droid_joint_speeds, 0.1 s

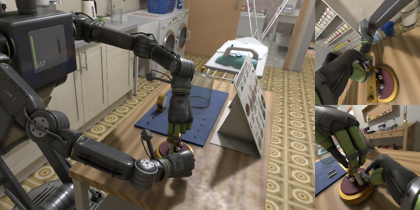R joints 57 7 -33 26 107 -60 -34, 637 -11 44, -25 81 -54, 89 41 21, 0, tips 18 38 124, 16 57 126, 6 44 75, -10 40 66, -21 39 59. L joints 81 13 -79 57 94 -60 -30, 603 -16 113, 1 2 -100, -36 93 2, 16, tips 16 -32 124, 24 -62 126, 6 -62 125, -10 -43 56, -22 -42 51. Torso joints 440. Base. Camera 814 -676 596, -34 81 -47, 91 41 6

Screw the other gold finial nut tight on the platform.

[0.00, 0.00, 0.00, -0.01, 0.00, 0.00, 0.00, 0.89, 0.000, 0.000, 0.000, 0.000, 0.000, 0.000, 0.000, 0.000, 0.000, 0.000, 0.000, 0.000, 0.000, 0.000, 0.000, 0.15, 0.20, -0.41, 0.76, -1.15, 0.29, 2.53, 0.81, 0.000, 0.000, 0.000, 0.000, 0.000, 0.000, 0.000, 0.000, 0.000, 0.000, 0.000, 0.000, 0.000, 0.000, 0.000, 0.000, 0.000, 0.000, 0.00]
